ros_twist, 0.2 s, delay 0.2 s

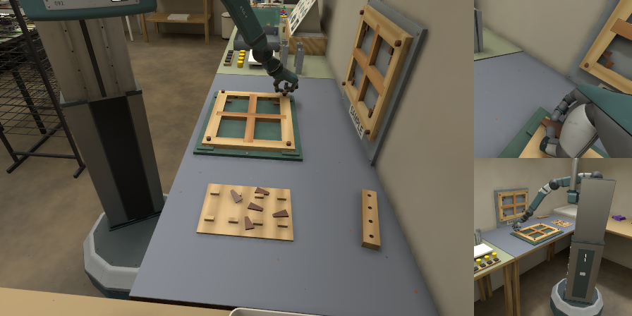R 66 691 840, -28 12 -95, 42 91 0, 4, tips 17 32 107, 18 58 108, 7 45 62. Base. Camera 988 24 1366, -71 34 -62, 43 90 1

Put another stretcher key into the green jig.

twist: {linear: {x: 0.000, y: 0.000, z: 0.000}, angular: {x: 0.00, y: 0.00, z: 0.00}}
gripper: {position: 0.008}
thumb: {thumb_x: -0.002, thumb_y: -0.025, thumb_z: 0.003}
index: {index_x: -0.005, index_y: 0.029, index_z: 0.005}
middle: {middle_x: 0.000, middle_y: 0.000, middle_z: 0.000}
cmd_vel: {linear: {x: 0.000, y: 0.000}, angular: {z: 0.00}}
